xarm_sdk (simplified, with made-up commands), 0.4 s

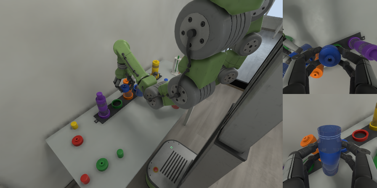R 467 -58 892, 90 -14 -42, -31 -88 -37, 49, tips 18 -32 146, 18 33 146, -18 33 146, -18 -33 146. L 480 96 948, 0 1 -100, 42 91 1, 39, tips 19 27 146, 18 -28 146, -18 -28 146, -18 27 146. Base. Camera -4 535 1507, 45 -57 -69, -77 -64 2
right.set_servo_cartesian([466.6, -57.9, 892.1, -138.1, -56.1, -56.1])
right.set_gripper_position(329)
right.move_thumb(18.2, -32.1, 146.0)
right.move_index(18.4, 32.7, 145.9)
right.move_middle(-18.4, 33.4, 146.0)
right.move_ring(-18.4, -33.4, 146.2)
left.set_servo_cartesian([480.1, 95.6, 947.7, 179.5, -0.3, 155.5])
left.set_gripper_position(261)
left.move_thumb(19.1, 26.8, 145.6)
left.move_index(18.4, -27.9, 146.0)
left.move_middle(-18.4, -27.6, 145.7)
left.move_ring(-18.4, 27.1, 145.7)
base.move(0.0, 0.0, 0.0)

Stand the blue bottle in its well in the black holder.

right.set_servo_cartesian([509.2, -98.3, 896.1, -166.1, -77.8, -25.3])
right.set_gripper_position(231)
right.move_thumb(18.2, -5.5, 136.9)
right.move_index(18.4, -6.7, 130.0)
right.move_middle(-18.4, -6.2, 129.8)
right.move_ring(-18.4, 6.7, 130.5)
left.set_servo_cartesian([512.1, 3.1, 985.2, 179.9, 0.1, 171.6])
left.set_gripper_position(163)
left.move_thumb(18.3, 1.2, 135.3)
left.move_index(18.4, 10.6, 128.5)
left.move_middle(-18.4, 10.6, 128.5)
left.move_ring(-18.4, -9.9, 128.7)
base.move(0.0, 0.1, 0.0)
